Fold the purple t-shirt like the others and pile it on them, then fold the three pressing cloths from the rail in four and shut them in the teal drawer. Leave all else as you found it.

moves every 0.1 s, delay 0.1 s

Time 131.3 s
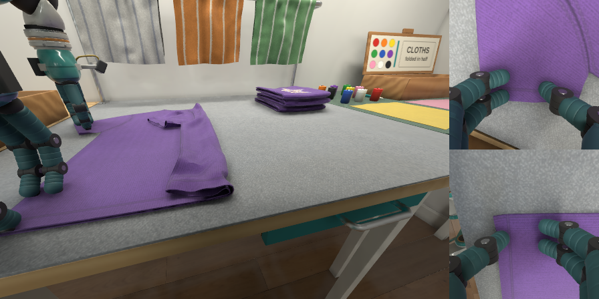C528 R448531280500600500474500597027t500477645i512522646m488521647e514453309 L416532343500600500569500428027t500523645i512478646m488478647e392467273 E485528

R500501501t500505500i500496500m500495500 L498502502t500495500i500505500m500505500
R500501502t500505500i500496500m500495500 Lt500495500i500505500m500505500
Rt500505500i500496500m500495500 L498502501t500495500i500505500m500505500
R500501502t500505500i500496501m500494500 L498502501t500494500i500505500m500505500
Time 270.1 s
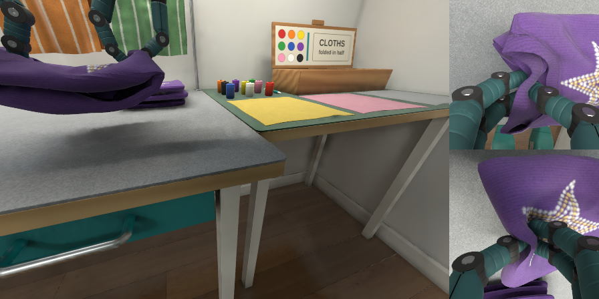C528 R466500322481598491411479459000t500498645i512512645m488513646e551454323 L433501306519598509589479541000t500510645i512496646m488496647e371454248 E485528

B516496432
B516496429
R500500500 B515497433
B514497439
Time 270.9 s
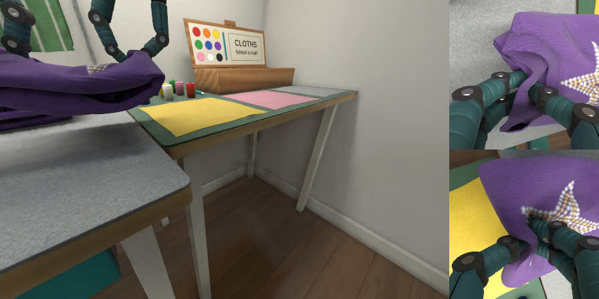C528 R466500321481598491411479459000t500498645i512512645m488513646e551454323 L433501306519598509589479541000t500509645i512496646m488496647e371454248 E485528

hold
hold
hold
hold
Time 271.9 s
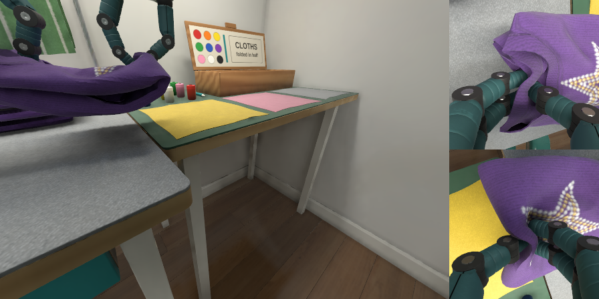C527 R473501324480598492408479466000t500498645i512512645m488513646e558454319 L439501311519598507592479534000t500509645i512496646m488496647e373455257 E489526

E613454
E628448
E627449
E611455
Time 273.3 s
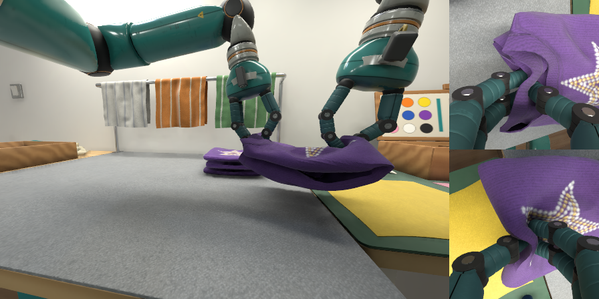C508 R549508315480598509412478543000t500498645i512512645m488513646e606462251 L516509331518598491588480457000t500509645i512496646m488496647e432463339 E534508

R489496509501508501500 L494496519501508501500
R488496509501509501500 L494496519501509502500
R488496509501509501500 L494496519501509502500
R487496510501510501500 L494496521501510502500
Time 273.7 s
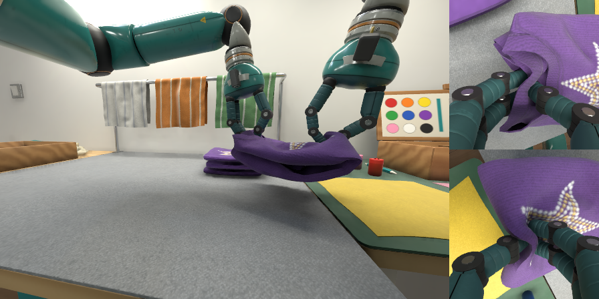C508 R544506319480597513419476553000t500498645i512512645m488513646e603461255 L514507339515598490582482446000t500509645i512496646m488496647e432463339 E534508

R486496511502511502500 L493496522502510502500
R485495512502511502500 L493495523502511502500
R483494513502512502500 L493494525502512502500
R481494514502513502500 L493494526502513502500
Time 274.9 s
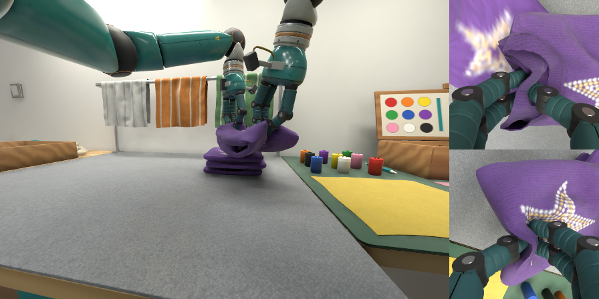C508 R522502339487594532464466587000t500498644i512512645m488513646e582455267 L508502372502600496538496408000t500509645i512496646m488497647e443462341 E534508

R485501516503514501500 L502501522504514501500
R485501517503514501500 L501500521504514501500
R485500516503513501500 L501500520504513501500
R485500516503513500500e475496506 L502500519504513501500
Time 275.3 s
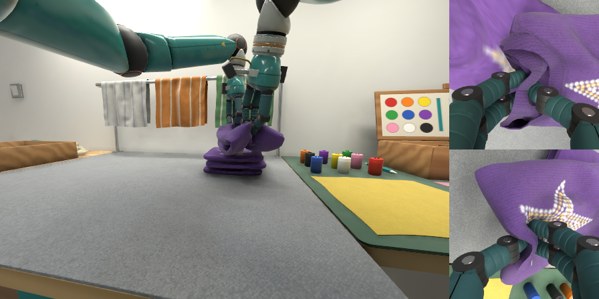C508 R516502346493593537483462591000t500498644i512512645m488513646e572455271 L509502382500600501519501402000t500509645i512496646m488497647e449462341 E534508

R486500516503512500500e473494506 L502500518504512500500
R487500515502511500500 L502500517504511500500
R488501513502511500500 L501501515503510500500
R489500513502510500500 L501500514503510500500
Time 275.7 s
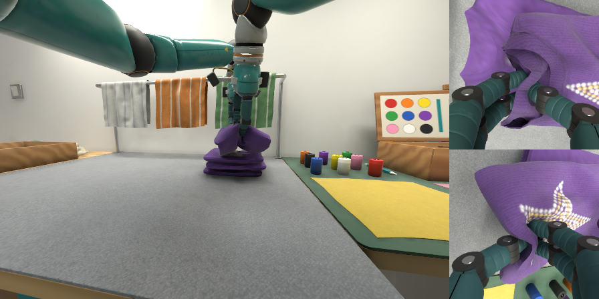C508 R510503353499591541499459591000t500498644i512512645m488513646e560454273 L509504389500600505502505400000t500509645i512496646m488497647e452462341 E534508

R490500513502509500500 L501500512503509500500
R490500513502509500500 L501500511503509500500
R490500512502509500500 L501500511503509500500
R491500511502508500500 L501500510503508500500
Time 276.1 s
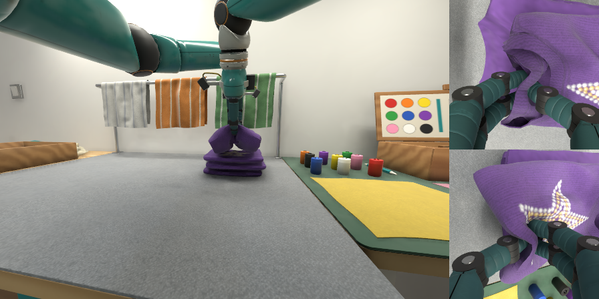C508 R506503358505590542511457590000t500498644i512512645m488513646e548455274 L510504394501600509488509401000t500509645i512496646m488497647e454462341 E534508

R494499507 L501500507
hold
hold
hold
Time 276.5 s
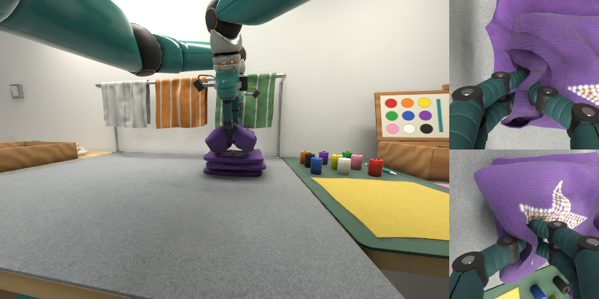C508 R504503360507590543514456589000t500498644i512512645m488513646e543456274 L510504396502599511484511402000t500509645i512496646m488497647e455462341 E534508

hold
hold
hold
R501502504501501501500 L502502504500501500500
R503504509502501502500 L503504508
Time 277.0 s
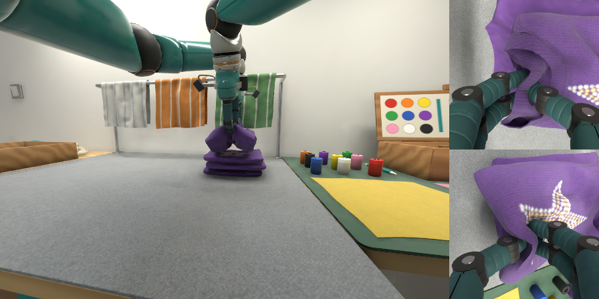C508 R504503361506590544515456588000t500498644i512512645m488513646e544456274 L510504397502599511484511402000t500509645i512496646m488497647e456462341 E534508

R503506510502501503500 L505506510500501500500
R502508509502501504500 L505507510500501500500
R501510506503501504500 L503510507500501500500
R501512503503501503500 L501512503
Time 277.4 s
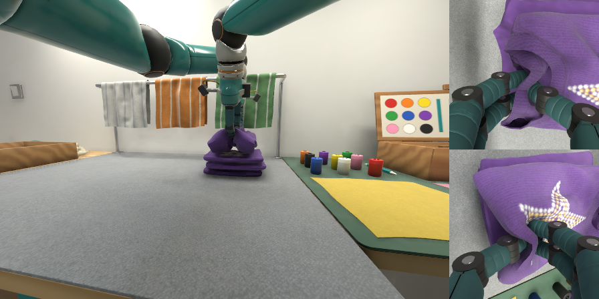C508 R505507365502588547519454587000t500498644i512512645m488513646e545459275 L512507401502599510483510402000t500509645i512496646m488497647e461463341 E534508

R501513501502500502500 L500513501
R500514500501500502500 L500513500
R500513500501500502500 L500513500
R500512500 L500511500
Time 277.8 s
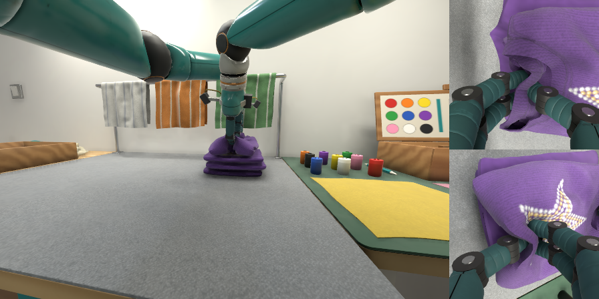C508 R506512365500587549520452585000t500498644i512512645m488513646e548463275 L512513401502599510482511402000t500509645i512496646m488497647e460466341 E534508

R500507500500500501500 L500507501
hold
L500501500
hold
hold
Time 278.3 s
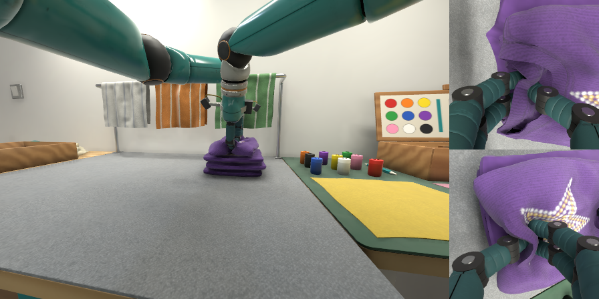C508 R505514365499587549520452585000t500498644i512512645m488513646e549464275 L512515401502599510482511402000t500509645i512496646m488497647e460467341 E534508

R500502500 L500502500
R500504500 L500504500
R500507500 L500507501
R500508500 L500508501
R500507500 L500508500
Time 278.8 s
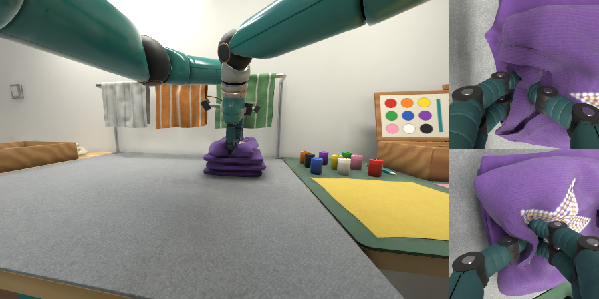C508 R506516365499587549521452585000t500498644i512512645m488513646e549465275 L512516401502599510482511402000t500509645i512496646m488497647e460468342 E534508

R500507500 L500507500
hold
hold
hold
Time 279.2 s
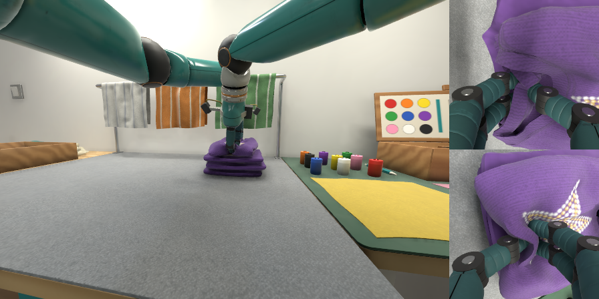C508 R506517365499587550520451585000t500498644i512512645m488513646e549466276 L512517401502599511482511402000t500509645i512496646m488497647e459468342 E534508

hold
R500505500 L499506501
R500506500 L499507501
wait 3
Rt500520487i500484493m500481492 Lt500477487i500517491m500518490
R500506499498500500500t500502496i500497498m500494497 L500506502t500494495i500500497m500500496
R500505498497500501500t500480501i500511501m500510500 L500506503t500515500i500480500m500480500
R499505498497500501500t500476501i500516501m500515500 Lt500523501i500475501m500479500
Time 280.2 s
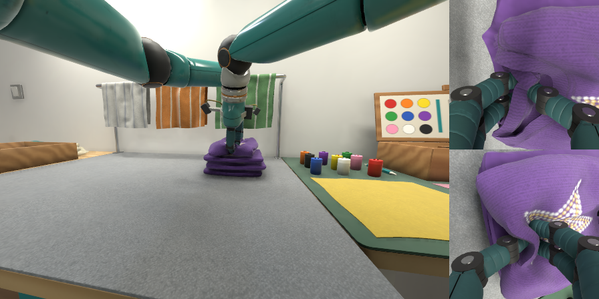C508 R506517365499587549520452586003t500495643i512514645m488516646e550466276 L512518401502599510482510402001t500510643i512492645m488492645e460468342 E534508

R500504498497500500500t500471501i500517501m500515500 L500504504t500526502i500472501m500473501
R500503497497500500500t500472502i500515500m500513500 L500503503499500500500t500525502i500485500m500483500
R499503497496500501500t500471503i500511500m500509500 Lt500523502i500494500m500492500
R499504497496500501500t500473503m500506500 L500505501t500520501
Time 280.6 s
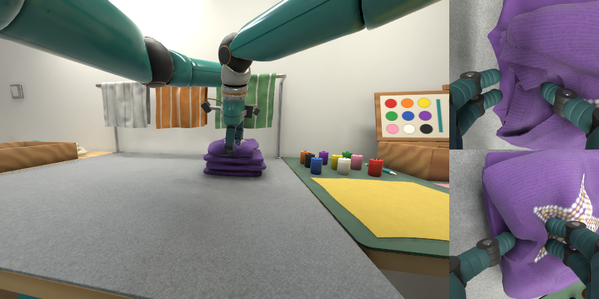C508 R505517364498589545521456587043t500472643i512532646m488532646e548466276 L512518402502600510483510402044t500529643i512468646m488468646e462468342 E534508

R499503498497500500500t500485502i500499500m500501500 L500504502t500517502
R500500498498499500500t500504501i500496501m500498501 L501505502
R499499498498499501500t500511501i500495501m500496501 L501505501500501501500
R500499498497500501500i500495501m500495501 L501505501t500510502
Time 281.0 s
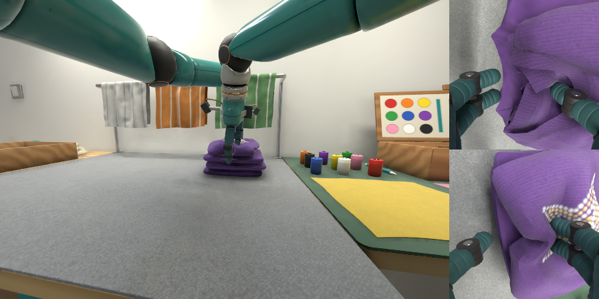C508 R505517363498591542520459589052t500463645i512532647m488533647e548466275 L512517403502600509482509402050t500536644i512469647m488469646e464468341 E534508

R499500498t500507500m500495500 L501505502t500509502
R499500499498500500500t500503500i500496500m500495500 L500505502500500500500t500508503
R500500499i500497499
R500500499498500500500i500497499 L500506501t500505502
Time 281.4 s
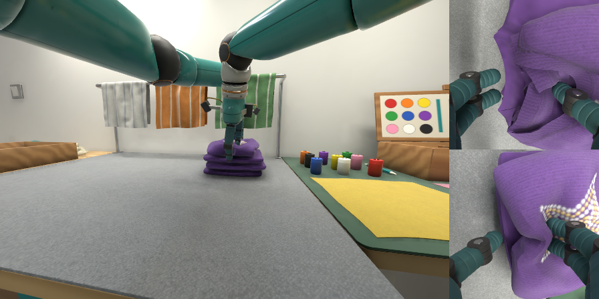C508 R505517362497592540521462590043t500469646i512529647m488530647e546465275 L512517404502600509482509402051t500537646i512469647m488469646e465467341 E534508

Rm500497499 Lt500504502
Lt500503501
Lt500502501
Ri500499500 Lt500501501
Ri500500499 Lt500501501
Lt500500501
Lt500499500
Rm500499500
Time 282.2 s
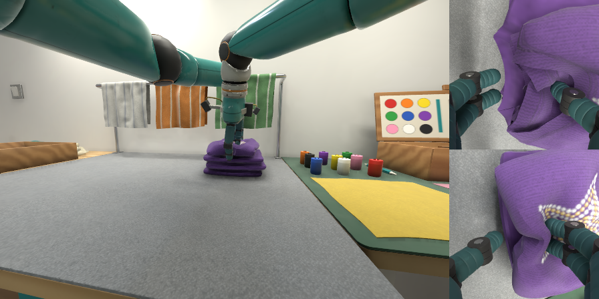C508 R505517362497592538521463591042t500470646i512529647m488529647e546465276 L513517404502600508482508402049t500535646i512469647m488469646e466467341 E534508

Ri500500501 Lt500498500
hold
Ri500500501 Lt500498500
Lt500497500
Rm500499500
Lt500497500
R500500500 L500505502t500496500
R500492496e508492499 L500496500502500500500
R500481492e513484498 L500485498504500500500t500496500
R501478490500498500500 L499480497505499499500t500497500
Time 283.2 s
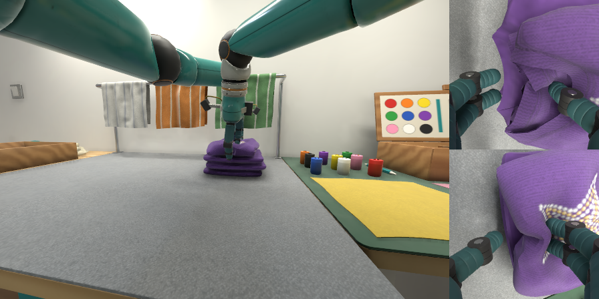C508 R505514360497592538521463591042t500470646i512529647m488529647e549462275 L512515403501600509482509402046t500532646i512469647m488469646e463466341 E534508

R501480490500496500500m500501500 L499480495504498498500t500500499
R501483492499493499500m500501500 L499485495502498498500t500501500
R502486493498490498500 L498489495500497498500t500502500
R502486492498488498500 L497489495499496498500
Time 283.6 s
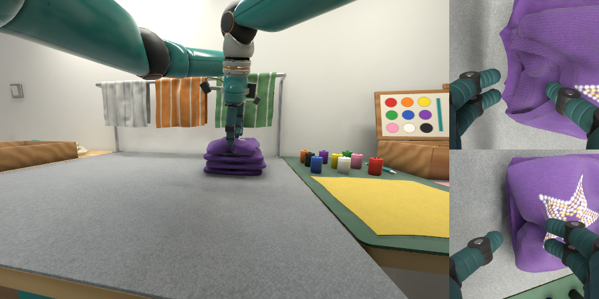C508 R505505356495593538513463592042t500470646i512529647m488529647e553457275 L512507402503599514485515402045t500531645i512469647m488469646e458463342 E534508

R502486492498488498500 L496488495499496498500
R502485492498487498500 L496488495499496498500
R502485492498486497500 L495489495499495498500
R503485491498485497500 L493489495500495498500
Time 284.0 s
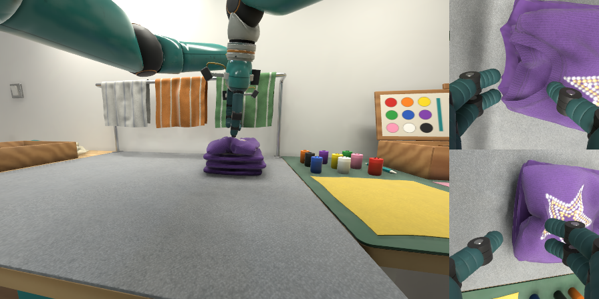C508 R506499353492594534494466594042t500470646i512529647m488529647e556454274 L510502399506599513492514401046t500532646i512469647m488469646e454461341 E534508

R503485491498485497500 L492489494500495497500
R504485492498484497500 L490490494499494497500
R503486492498484497500 L489490495499494497500
R504487493498484497500 L488491496499495498500
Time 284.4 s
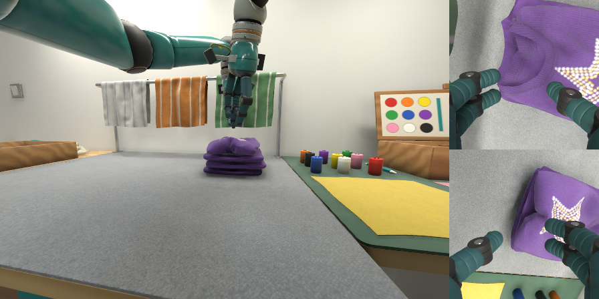C508 R507492349489595529470469590042t500470646i512529647m488529647e559451273 L507497397508599514501514401046t500532646i512469647m488469646e448460341 E534508

R505488493498484497500 L487492495499495498500
R505490494498484497500e500493499 L487493495499494497500
R505491494498484497500e499491499 L486493496500494497500
R504492495498485497500 L486494497500495498500
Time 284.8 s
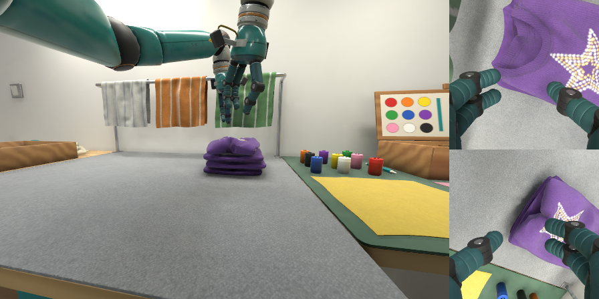C508 R509488346487596524448473581042t500470646i512529647m488529647e559448272 L501494395511598514510513401046t500532646i512469647m488469646e440459340 E534508

R505494495497486497500 L485496497499496498500
R504494496498486497500 L485496498499496497500
R504495497498487498500 L485497498500495497500
R505496498498488498500 L486498498500496498500
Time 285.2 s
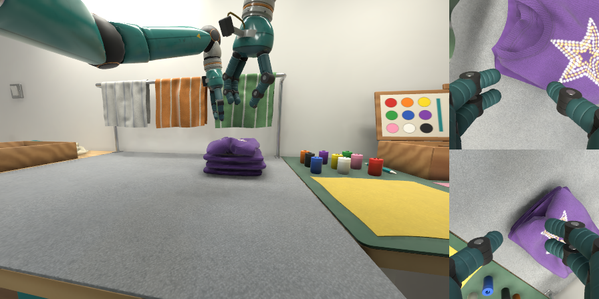C508 R511485344486597518431478568042t500470646i512529647m488529647e558447272 L495492394514598514517512402046t500532646i512469647m488469646e433458338 E534508

R505497498499489498500 L486499498499496499500
R504498498499490498500 L487499499499496499500
R504499499499490498500 L487499499499497498500
R504500499499490498500 L488499499500497498500
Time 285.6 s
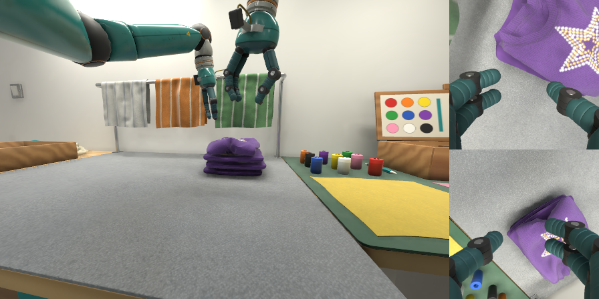C508 R513484343486598514420481556042t500470646i512529647m488529647e556447272 L489491393515598514523511403046t500532646i512469647m488469646e427458337 E534508

R504500499499491498500 L488500499500497499500
R503500500499494499500 L492500500500498499500
R501500500 L497500500
hold
